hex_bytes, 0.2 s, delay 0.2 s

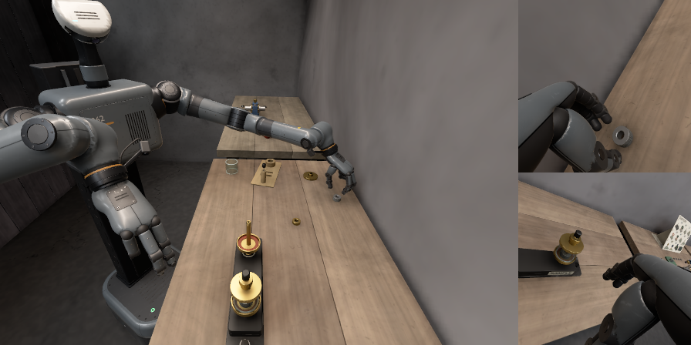R -203 365 314, 0 100 0, 73 0 -69, 96, tips 17 -13 122, 29 106 123, 6 107 125, -13 40 67. L 315 514 741, 2 100 -1, -84 2 54, 38, tips 17 -20 123, 26 -74 125, 6 -74 124, -13 -40 67. Base. Camera 564, 1 52 85, 100 -2 0

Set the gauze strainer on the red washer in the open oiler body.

8008008008008008000008008008008008008008008008008008008008008008008008008009B0800800800800800800800800800800800800800800800
